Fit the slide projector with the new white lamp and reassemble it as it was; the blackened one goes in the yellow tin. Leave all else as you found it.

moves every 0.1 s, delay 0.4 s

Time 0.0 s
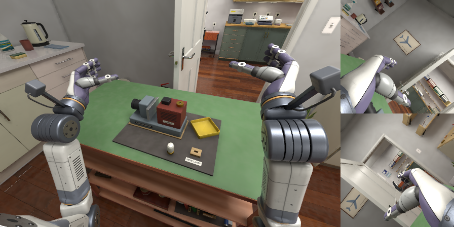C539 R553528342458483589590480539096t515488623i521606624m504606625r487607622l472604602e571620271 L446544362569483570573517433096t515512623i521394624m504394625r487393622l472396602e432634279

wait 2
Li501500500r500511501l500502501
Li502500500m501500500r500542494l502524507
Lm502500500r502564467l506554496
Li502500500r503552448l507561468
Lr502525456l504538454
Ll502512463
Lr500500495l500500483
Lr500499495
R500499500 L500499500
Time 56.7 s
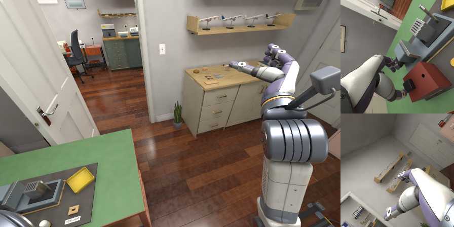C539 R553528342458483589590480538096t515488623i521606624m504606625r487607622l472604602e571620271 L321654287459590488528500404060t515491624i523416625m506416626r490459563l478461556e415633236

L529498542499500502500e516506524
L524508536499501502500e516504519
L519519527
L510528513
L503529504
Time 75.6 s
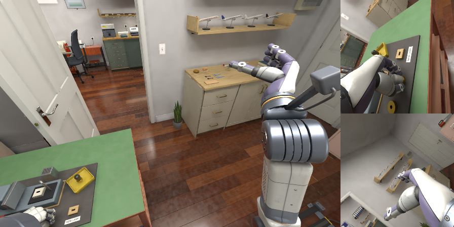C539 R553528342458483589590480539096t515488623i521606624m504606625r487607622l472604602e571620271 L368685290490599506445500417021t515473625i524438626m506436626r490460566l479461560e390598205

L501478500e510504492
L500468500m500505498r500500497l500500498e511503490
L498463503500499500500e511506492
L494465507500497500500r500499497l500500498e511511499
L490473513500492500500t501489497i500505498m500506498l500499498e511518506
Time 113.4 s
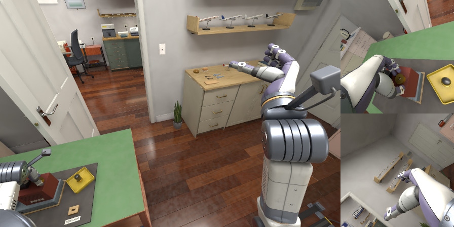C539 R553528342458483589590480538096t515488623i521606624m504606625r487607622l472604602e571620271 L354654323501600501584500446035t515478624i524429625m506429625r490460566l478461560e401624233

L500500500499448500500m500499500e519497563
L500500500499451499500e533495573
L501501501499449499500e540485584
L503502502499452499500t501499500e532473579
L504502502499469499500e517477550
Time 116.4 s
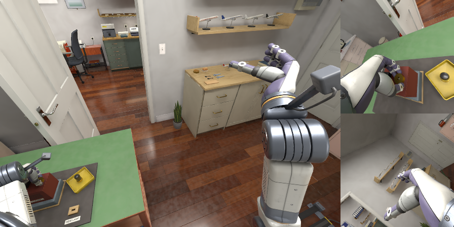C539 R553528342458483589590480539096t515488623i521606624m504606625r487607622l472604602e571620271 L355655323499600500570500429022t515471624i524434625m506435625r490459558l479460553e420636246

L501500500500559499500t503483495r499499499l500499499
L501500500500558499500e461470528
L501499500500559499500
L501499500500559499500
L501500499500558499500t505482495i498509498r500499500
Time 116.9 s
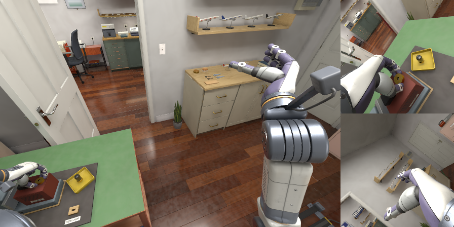C539 R553528342458483589590480539096t515488623i521606624m504606625r487607622l472604602e571620271 L355655323499600500475499403022t514471624i524435625m506435625r490458557l479459552e396621236

L501499499500558500500e474460542
L501499499499556500500e476453539
L501500499499556500500
L500499498499554500500t502480494m500506498e494473536
L499499498499538500500
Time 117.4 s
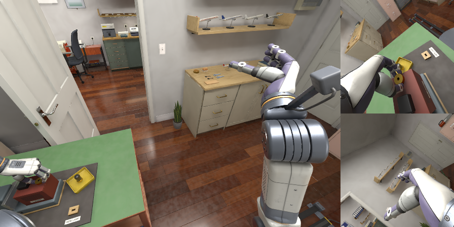C539 R553528342458483589590480538096t515488623i521606624m504606625r487607622l472604602e571620270 L355655323500600501404500472022t515473624i524436625m506436624r490457556l478459551e379605254

L499499498499516500500
hold
hold
L500499499t502489498i499505499m500504499
Lt501499500i500501500m500501500e498495499
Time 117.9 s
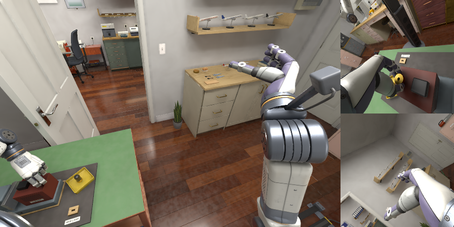C540 R553528342458483589590480538096t515488623i521606624m504606625r487607622l472604602e571620270 L355655323500600500415500552022t516473624i524435625m506436625r490457556l478459551e372589270

L500498499t501502500i500498500m500498500
L499498499500496500500t501504500i500496500m500496500e496491498
L499498499500477500500t501504500i500495500m500495500e493490487
L500498500500456500500m500496500
L501499500500444500500t500501500m500497500r500502502l500501502
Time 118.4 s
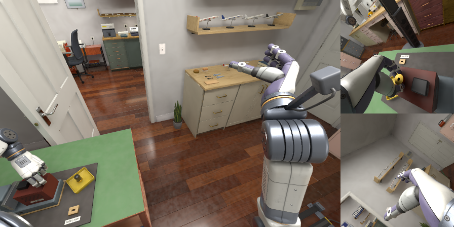C539 R553528342458483589590480539096t515488623i521606624m504606625r487607622l472604602e571620270 L355655323500600500415500553024t515474625i524435625m506436625r490457556l478459551e372588271

L500499500500442500500i500499500m500498500r500501504l501502505
L499499500500440500500i500499500r500503505l500501504
L499499500501440500500m500499500r500501506
L499499500501441500500t499499500l500500502
L500500500500442501500r500499503
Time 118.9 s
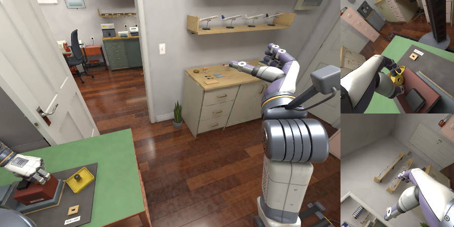C539 R553528342458483589590480539096t515488623i521606624m504606625r487607622l472604602e571620271 L355654323500600499400500495034t516479625i524430625m506430625r490458557l478459552e370587262

L500500500500443501500r500500502
L500500501501444500500r500500502l500500502e530528465
L500500501501445500500e535536478
L501500502501445500500
L501499502500446501500l501500501e532534500
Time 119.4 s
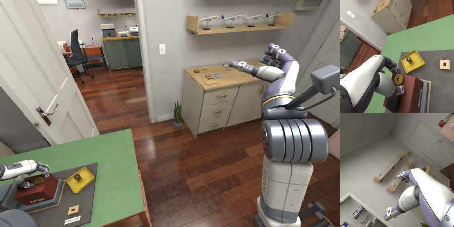C539 R553528342458483589590480539096t515488623i521606624m504606625r487607622l472604602e571620271 L355654323500600499454499411034t515478625i524429625m506429625r490459564l478460557e376598234

L500500501500444501500
L500500501500442501500
L500500501500441500500l500501501
L500500502499441500500
L500501501499441500500
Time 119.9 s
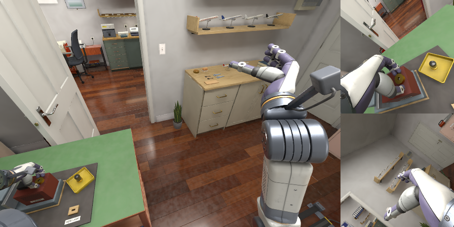C539 R553528342458483589590480538096t515488623i521606624m504606625r487607622l472604602e571620271 L355654323501600500547500412034t515478625i524429625m506429625r490460566l478460559e391613224

L500501501498441500500e519514561
L500501500498442500500
L499501500498442500500m500498501
L500501500499441500500e528498576
L500501500499441499500e540490588
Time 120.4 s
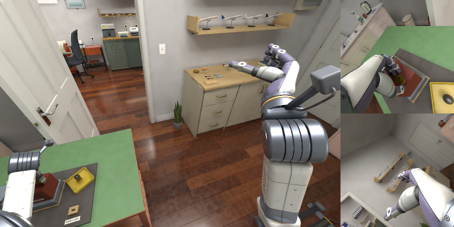C539 R553528342458483589590480538096t515488623i521606624m504606625r487607622l472604602e571620271 L354654323500600502600500496033t515478625i524429625m506430625r490460566l478461560e407630244

L502502501499444499500e539476591
L504502502498459499500e524473567
L503501502499480499500e510483533
L501500500
hold
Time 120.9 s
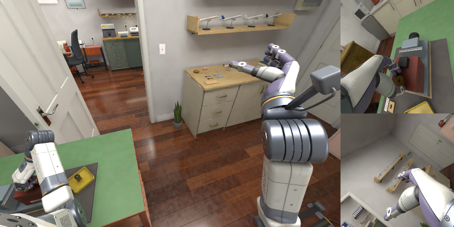C539 R553528342458483589590480538096t515488623i521606624m504606625r487607622l472604602e571620271 L354654323500600502555499583035t514479625i524429625m506428626r490460566l478461560e421630280

L500500500499500500500
hold
hold
hold
Lt501498500i500501500m500502500
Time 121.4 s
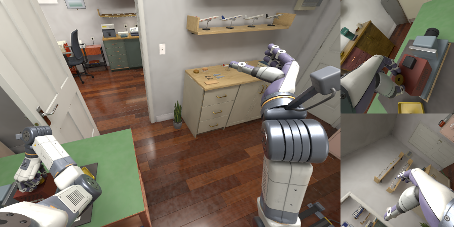C539 R553528342458483589590480538096t515488623i521606624m504606625r487607622l472604602e571621271 L355655323500600501531499595034t514478625i524429625m506428626r490460566l478461560e427624298

L500500499t501494500i500505500m500506500
Le504499504
L500501500t500499500i500505500m500506500
Li500505500m500506500
Li500505500m500506500
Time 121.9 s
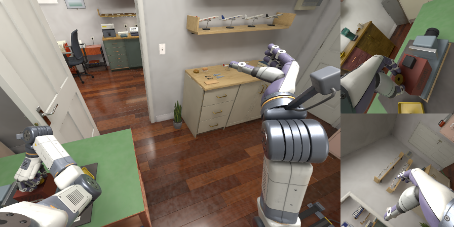C539 R553528342458483589590480539096t515488623i521606624m504606625r487607622l472604602e571620271 L355655323500600500530500595033t515477625i524429625m506429626r490460566l478461560e427624297

L500500500500504500500t500497499i500501500m500501499
L500501500500523500500t501488498i499503499m500503498r500500499l501500499
L500501501500544500500t502480495i498506498m500506497r500500497l501500497
L500500500500555500500t502478494i498509497m500509496
L500500500501558500500i499510497m499510496r500500497l501500497e506525445
